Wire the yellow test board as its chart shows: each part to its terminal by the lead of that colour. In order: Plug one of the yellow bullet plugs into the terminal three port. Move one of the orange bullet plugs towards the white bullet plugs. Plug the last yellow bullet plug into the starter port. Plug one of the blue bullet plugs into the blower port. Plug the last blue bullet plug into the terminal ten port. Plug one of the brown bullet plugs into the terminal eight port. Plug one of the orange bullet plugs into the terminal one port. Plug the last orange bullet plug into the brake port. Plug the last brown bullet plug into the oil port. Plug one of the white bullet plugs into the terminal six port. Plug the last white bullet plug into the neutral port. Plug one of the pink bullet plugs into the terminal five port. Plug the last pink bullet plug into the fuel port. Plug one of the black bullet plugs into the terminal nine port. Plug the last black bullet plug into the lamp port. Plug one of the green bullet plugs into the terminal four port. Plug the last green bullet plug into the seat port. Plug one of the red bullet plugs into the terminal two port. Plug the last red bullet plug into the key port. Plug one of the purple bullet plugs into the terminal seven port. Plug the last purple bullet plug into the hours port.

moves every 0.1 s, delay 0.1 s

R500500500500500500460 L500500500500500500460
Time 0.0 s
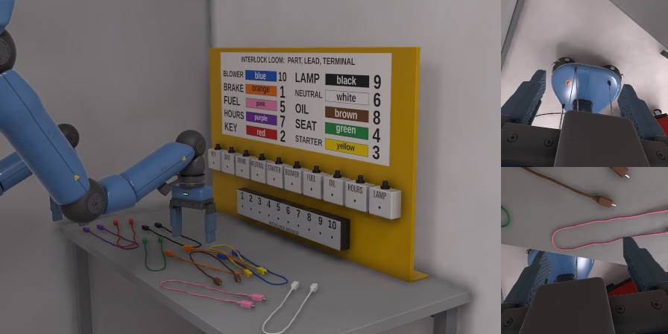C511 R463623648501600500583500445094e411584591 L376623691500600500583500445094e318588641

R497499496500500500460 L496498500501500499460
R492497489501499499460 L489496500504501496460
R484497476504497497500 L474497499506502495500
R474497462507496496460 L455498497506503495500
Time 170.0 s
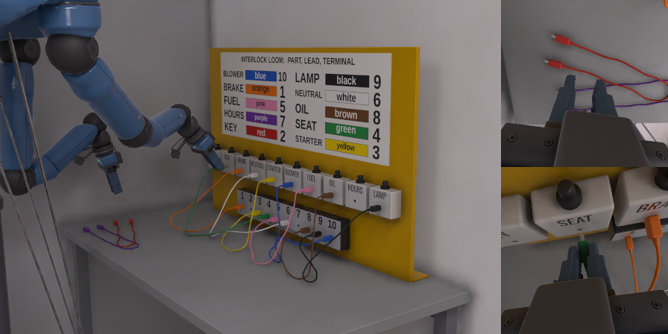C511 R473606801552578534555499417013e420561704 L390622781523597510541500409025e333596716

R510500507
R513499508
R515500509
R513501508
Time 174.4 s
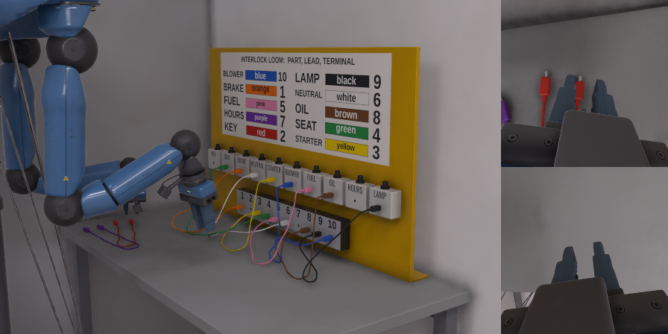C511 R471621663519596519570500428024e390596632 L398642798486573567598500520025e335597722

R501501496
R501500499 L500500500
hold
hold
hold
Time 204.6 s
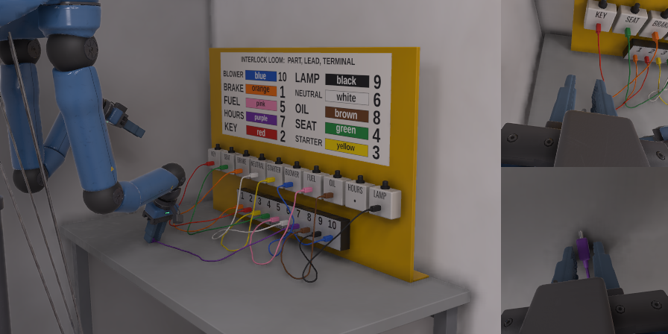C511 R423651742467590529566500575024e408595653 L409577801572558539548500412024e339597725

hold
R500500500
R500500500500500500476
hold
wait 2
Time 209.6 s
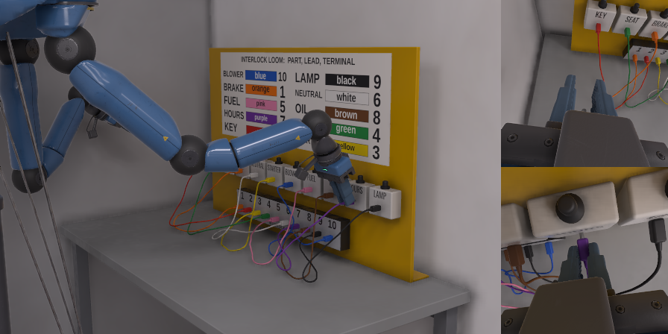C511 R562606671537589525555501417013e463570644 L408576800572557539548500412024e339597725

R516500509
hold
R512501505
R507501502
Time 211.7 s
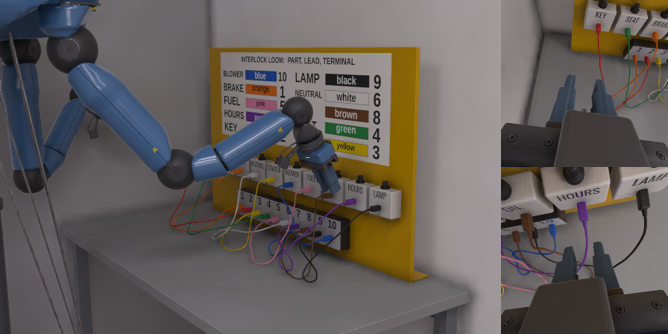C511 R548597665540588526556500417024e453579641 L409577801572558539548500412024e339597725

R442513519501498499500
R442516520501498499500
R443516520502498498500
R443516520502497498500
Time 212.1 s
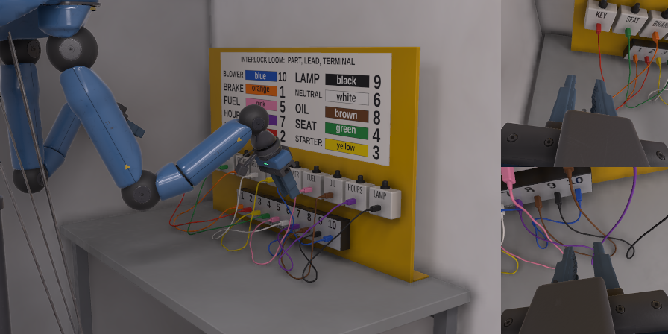C511 R522602672541587529558500418024e431591641 L409577801572558539548500412024e339597725

R443516520501497499500
R443516520501498499500
R444516520502498498500
R444516521502498499500
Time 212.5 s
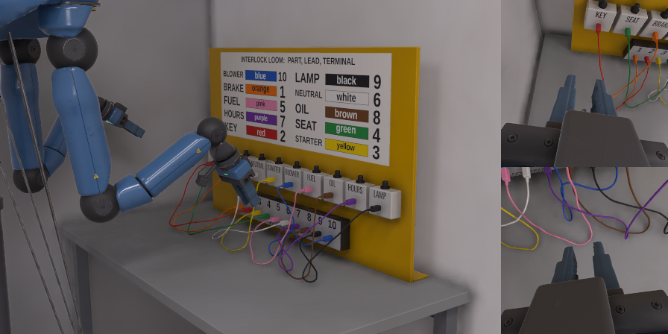C511 R497608681543585532560499420024e406596638 L409577801572558539548500412024e339597725

R444516520501498499500
R446515518501498499500
R450514517
R463511513501499500500
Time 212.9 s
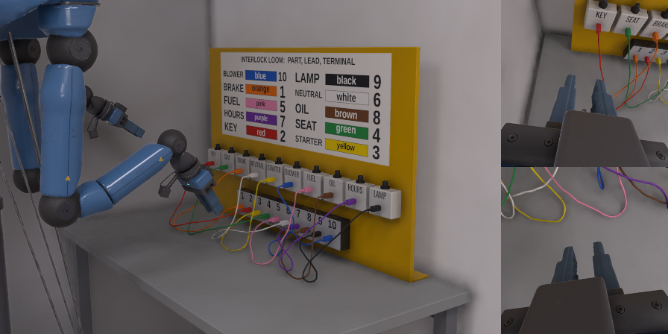C511 R472615689544583534562499422024e386595626 L409577801572558539548500412024e339597725

R477508508501499500500
R490504504
hold
hold
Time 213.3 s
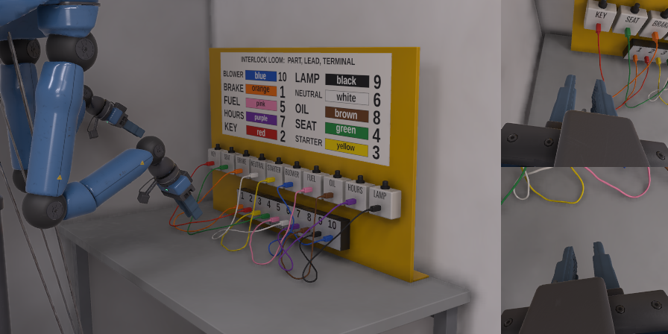C511 R461619693544582536563500422024e382593617 L409577801572557539548500412024e339597725

R500500500
hold
hold
hold
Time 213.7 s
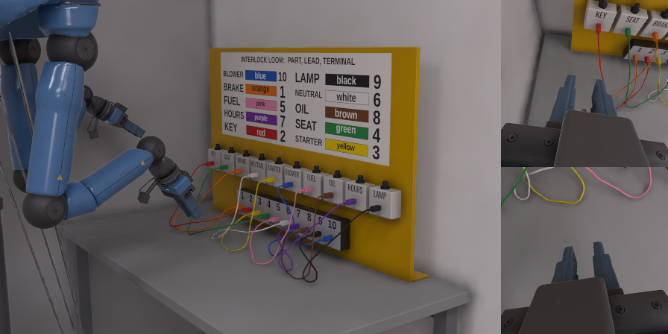C511 R461619693544583536563500423024e382594618 L409577801572558539548500412024e339597725

hold
hold
hold
hold
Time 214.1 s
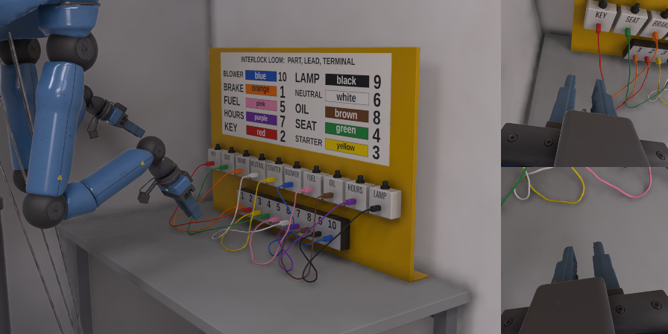C511 R461619693544583536563500423024e382594618 L409577801572558539548500412024e339597725

done
